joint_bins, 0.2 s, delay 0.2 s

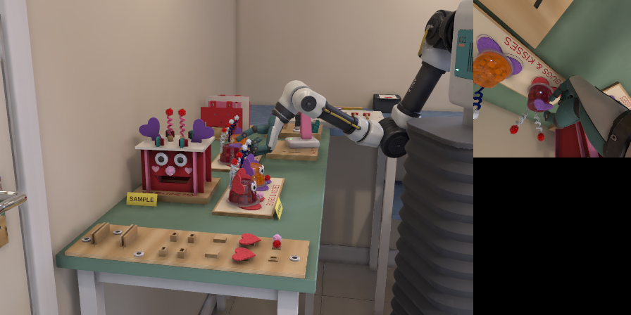R joints 11 18 110 13 -81 -158, 538 -361 67, 94 -20 -27, -23 18 -96, 13, tips 15 27 124, 15 66 125, 6 44 74, -10 40 66, -21 39 59. Torso joints 360. Base. Camera 774 1088 434, -14 -95 -27, -99 15 0

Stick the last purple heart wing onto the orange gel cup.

128 128 128 128 128 128 25 129 132 128 128 125 128 128 128 128 128 128 128 128 128 128 128 128 128 128
